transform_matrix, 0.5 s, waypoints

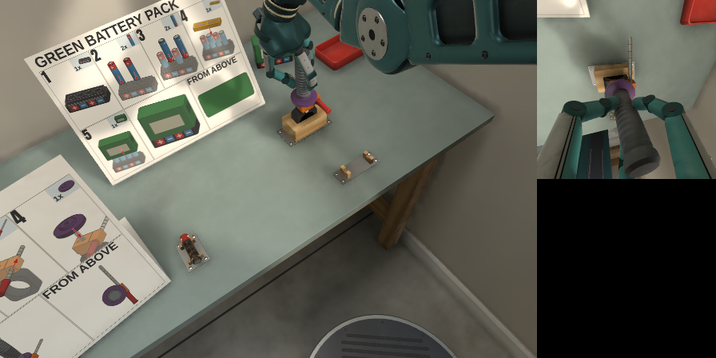R 550 255 149, 2 -29 -96, 8 -95 29, 25, tips 0 -21 151, 16 9 151, -20 12 153. Base. Camera -26 223 650, 54 13 -83, 9 -99 -10
matrix: 0.996 0.085 0.016 0.550 0.086 -0.952 -0.292 0.255 -0.009 0.293 -0.956 0.149; gripper: 0.025; thumb: 0.000 -0.021 0.151; index: 0.016 0.009 0.151; middle: -0.020 0.012 0.153
base: 0.000 0.000 0.000

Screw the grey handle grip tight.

matrix: 0.932 -0.347 -0.102 0.550 -0.362 -0.891 -0.273 0.256 0.004 0.291 -0.957 0.148; gripper: 0.007; thumb: 0.000 0.004 0.138; index: -0.012 -0.005 0.133; middle: 0.015 -0.010 0.125
